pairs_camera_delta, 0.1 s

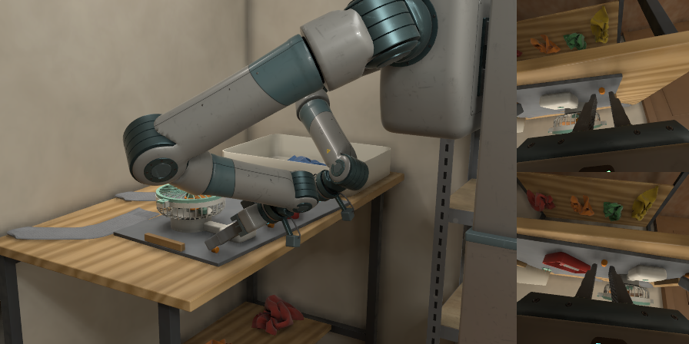R 34 113 1693, -66 43 61, -59 20 -78, 28. L -94 155 1523, -68 45 58, -55 20 -81, 29. Base. Camera 569, 0 -97 -25

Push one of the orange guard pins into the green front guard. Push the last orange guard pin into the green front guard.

R: position x=+0 y=+12 z=+2 rotation rx=-0.1 ry=-0.3 rz=-0.2 | L: position x=+0 y=+12 z=+3 rotation rx=+0.1 ry=-0.2 rz=+0.0
